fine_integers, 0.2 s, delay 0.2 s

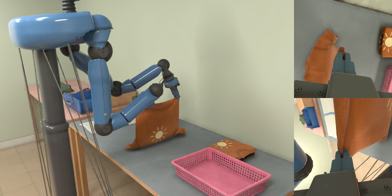R 358 -80 282, 5 82 -57, 4 -57 -82, 4. L 635 -67 287, 37 -7 -93, 0 -100 7, 4. Base. Camera -472 -1482 759, 51 82 -25, 84 -54 -6
35775,-8045,28160,-21812,-126,-733,400,63474,-6670,28704,30137,177,5755,412,0,0,0

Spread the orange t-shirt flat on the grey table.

35769,-7890,28173,-21846,-120,-730,0,63477,-6523,28726,30123,183,5756,568,-1,52,6
